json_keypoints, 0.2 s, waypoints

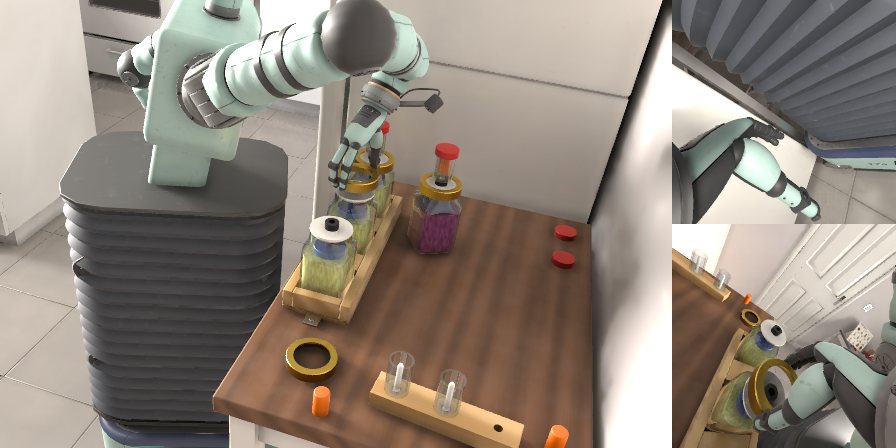R 310 -251 985, 0 0 -100, -72 -69 0, 69, tips 12 -1 104, 18 81 105, 3 81 105. L 53 285 513, 0 0 -100, -65 76 0, 81, tips 13 10 103, 18 -89 104, 3 -89 105. Base. Camera 183 -1212 1521, 9 83 -55, 100 -5 8
{"right": {"points": [309.7, -250.3, 1105.1, 341.8, -219.7, 985.0, 277.9, -281.5, 985.1], "thumb": [12.4, -0.7, 104.5], "index": [17.5, 80.6, 105.2], "middle": [3.3, 81.2, 105.2]}, "left": {"points": [52.7, 285.4, 633.0, 20.2, 323.6, 513.0, 85.2, 246.8, 513.1], "thumb": [12.7, 10.3, 103.3], "index": [17.8, -89.0, 104.3], "middle": [3.4, -89.5, 105.3]}, "base": [0.0, 0.0, 0.000]}

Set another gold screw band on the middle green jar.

{"right": {"points": [310.1, -249.4, 1096.6, 336.8, -224.0, 976.5, 283.6, -275.4, 976.7], "thumb": [12.8, 20.0, 105.0], "index": [16.9, 65.4, 106.3], "middle": [3.6, 74.2, 105.2]}, "left": {"points": [52.6, 285.7, 633.0, 20.2, 323.7, 512.8, 85.2, 246.9, 513.1]}, "base": [0.1, 0.1, 0.000]}
